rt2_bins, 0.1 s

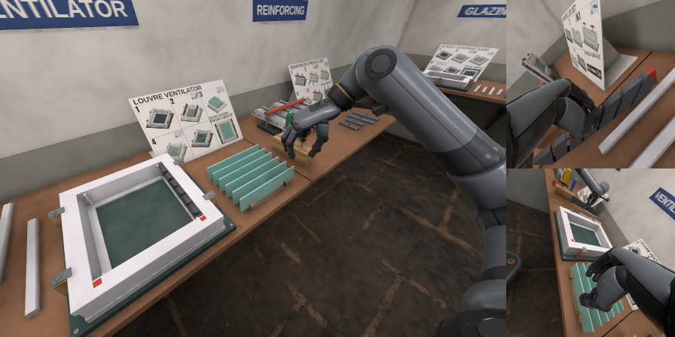R 508 -229 218, 3 2 -100, 23 97 3, 34, tips 17 21 124, 26 72 125, 6 73 125, -13 40 67. L 482 600 98, 1 2 -100, 26 -96 -2, 8, tips 17 -36 122, 25 -61 124, 6 -60 124, -13 -41 58. Base. Camera 134 -18 499, 76 -16 -63, -21 -98 0

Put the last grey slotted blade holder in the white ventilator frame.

0 128 128 128 128 128 128 163 128 128 128 128 128 128 128 128 128 128 128 128 128 119 136 128 128 115 255 128 128 128 128 128 128 128 128 128 128 128 128 128 128 128
